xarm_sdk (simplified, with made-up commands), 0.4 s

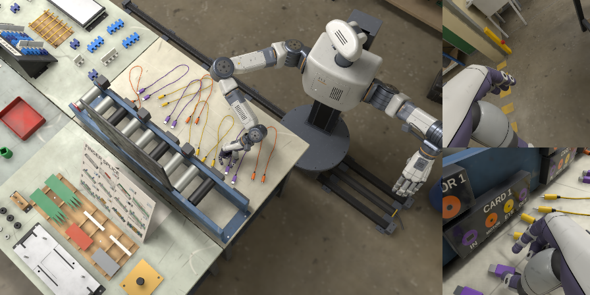R 619 -248 39, 59 13 -80, 21 -98 0, 16, tips 15 25 124, 15 68 125, 6 44 74, -10 40 66, -21 39 59. L 451 399 417, 0 0 -100, -100 0 0, 96, tips 15 12 123, 21 -106 124, 4 -106 125, -13 -107 122, -28 -104 102. Base. Camera 1171 133 1880, -31 -22 -93, -52 85 -3
right.set_servo_cartesian([618.6, -247.7, 38.7, -179.9, -37.2, 12.1])
right.set_gripper_position(145)
right.move_thumb(15.3, 24.5, 123.7)
right.move_index(15.5, 68.3, 124.6)
right.move_middle(6.3, 43.5, 73.7)
right.move_ring(-9.7, 40.0, 65.8)
right.move_little(-20.9, 38.8, 59.2)
left.set_servo_cartesian([451.0, 399.0, 416.7, 179.9, 0.0, -89.9])
left.set_gripper_position(850)
left.move_thumb(15.1, 12.0, 123.1)
left.move_index(21.1, -105.7, 124.2)
left.move_middle(4.0, -106.2, 125.3)
left.move_ring(-12.5, -106.9, 121.5)
left.move_little(-28.1, -104.4, 102.2)
base.move(0.0, 0.0, 0.0)

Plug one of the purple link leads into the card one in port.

right.set_servo_cartesian([619.2, -249.1, 34.3, -179.8, -37.3, 12.0])
right.set_gripper_position(192)
right.move_thumb(15.4, 21.5, 124.0)
right.move_index(14.8, 72.0, 124.8)
right.move_middle(6.2, 43.4, 74.0)
right.move_ring(-9.8, 40.1, 66.2)
right.move_little(-20.6, 38.8, 59.3)
left.set_servo_cartesian([450.7, 398.9, 417.2, 180.0, 0.0, -89.9])
base.move(0.1, 0.2, 0.0)
